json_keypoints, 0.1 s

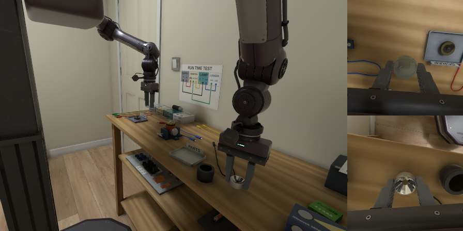R 333 -464 846, 0 1 -100, -25 97 1, 36. L 420 150 916, 0 0 -100, -3 100 0, 42. Base. Camera -39 -664 1117, 59 76 -27, 80 -60 4
{"right": {"points": [333.7, -465.4, 965.5, 340.6, -491.6, 845.3, 326.3, -437.2, 845.8]}, "left": {"points": [420.3, 150.7, 1036.1, 419.2, 181.0, 916.0, 421.1, 119.5, 916.2]}, "base": [0.0, 0.0, 0.000]}

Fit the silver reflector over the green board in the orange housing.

{"right": {"points": [341.4, -429.9, 991.6, 347.6, -454.5, 871.4, 334.3, -403.8, 871.8]}, "left": {"points": [419.9, 151.2, 1036.2, 418.9, 178.5, 916.1, 420.6, 122.6, 916.4]}, "base": [-0.2, -0.1, 0.000]}
